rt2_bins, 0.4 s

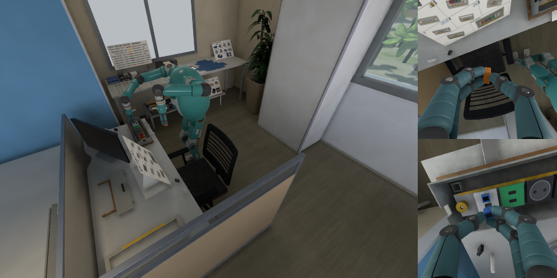R 545 -107 837, 0 -1 -100, 15 99 -1, 4, tips 0 -12 145, 12 14 146, -12 5 146. L 371 484 1116, 1 0 -100, -37 -93 -1, 7, tips 0 11 145, 12 -12 146, -12 -13 146. Base. Camera 599 1490 1815, -37 -65 -66, -86 51 -3

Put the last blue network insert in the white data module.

0 127 128 127 129 128 113 255 128 128 128 128 128 128 128 128 128 128 128 128 128 128 128 255 128 128 128 128 128 128 128 128 128 128 128 128
